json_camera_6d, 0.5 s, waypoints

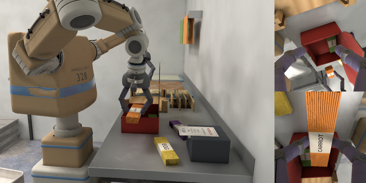R -7 65 801, -3 89 45, -99 -9 11, 35, tips 0 -25 146, 0 26 147. L 29 -63 1126, 6 96 -26, 94 -14 -32, 51, tips 0 34 146, 0 -33 146. Base. Camera 343, 0 -98 -21
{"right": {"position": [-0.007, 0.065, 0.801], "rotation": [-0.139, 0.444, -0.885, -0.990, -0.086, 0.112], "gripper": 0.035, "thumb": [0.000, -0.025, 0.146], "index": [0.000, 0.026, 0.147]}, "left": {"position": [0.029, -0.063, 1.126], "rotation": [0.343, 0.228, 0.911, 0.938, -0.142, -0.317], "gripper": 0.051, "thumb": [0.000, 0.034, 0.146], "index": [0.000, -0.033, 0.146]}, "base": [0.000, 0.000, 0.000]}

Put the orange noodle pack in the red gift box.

{"right": {"position": [0.003, 0.042, 0.962], "rotation": [-0.127, 0.446, -0.886, -0.987, -0.149, 0.066], "gripper": 0.020, "thumb": [0.000, -0.015, 0.143], "index": [0.000, 0.009, 0.142]}, "left": {"position": [0.029, -0.063, 1.127], "rotation": [0.343, 0.228, 0.911, 0.937, -0.143, -0.318], "gripper": 0.051, "thumb": [0.000, 0.034, 0.146], "index": [0.000, -0.034, 0.146]}, "base": [0.000, 0.000, 0.000]}
